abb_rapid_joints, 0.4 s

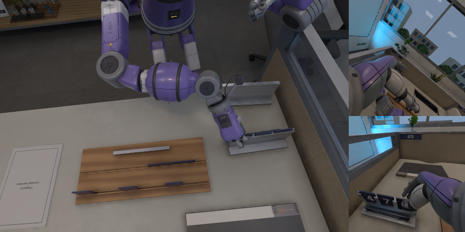R joints 104 16 -80 87 38 -60 98, 622 110 109, 6 54 -84, 99 -15 -3, 9, tips 15 34 124, 24 58 126, 6 60 124, -10 43 57. L joints 114 29 -25 131 55 -105 124, 473 45 505, 41 -85 -34, -89 -45 7, 96, tips 15 12 123, 21 -106 124, 4 -106 125, -13 -107 122. Torso joints 340. Base. Camera 831 -124 729, -47 4 -88, 20 98 -7
T_ROB_R: MoveAbsJ [103.8,15.8,-80.0,86.7,38.2,-59.7,97.7], vmax, fine, tool0;
T_ROB_R: g_MoveTo 9.3;
T_ROB_R: Set_thumb [14.7,34.2,124.3];
T_ROB_R: Set_index [23.8,57.5,125.8];
T_ROB_R: Set_middle [5.9,59.5,124.4];
T_ROB_R: Set_ring [-10.0,42.5,56.6];
T_ROB_L: MoveAbsJ [113.7,29.2,-24.6,130.8,55.1,-104.7,124.5], vmax, fine, tool0;
T_ROB_L: g_MoveTo 96.0;
T_ROB_L: Set_thumb [15.0,12.0,123.1];
T_ROB_L: Set_index [21.1,-105.6,124.2];
T_ROB_L: Set_middle [4.0,-106.2,125.3];
T_ROB_L: Set_ring [-12.6,-106.9,121.5];
Set_torso [339.6];
Set_base [0.0,0.0,0.0];

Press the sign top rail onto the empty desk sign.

T_ROB_R: MoveAbsJ [104.8,15.9,-79.3,87.3,39.3,-60.8,97.3], vmax, fine, tool0;
T_ROB_R: g_MoveTo 16.2;
T_ROB_R: Set_thumb [14.7,31.3,124.6];
T_ROB_R: Set_index [23.8,62.5,125.8];
T_ROB_R: Set_middle [5.9,62.4,125.4];
T_ROB_R: Set_ring [-9.9,40.0,65.6];
Set_base [0.0,0.1,0.0];
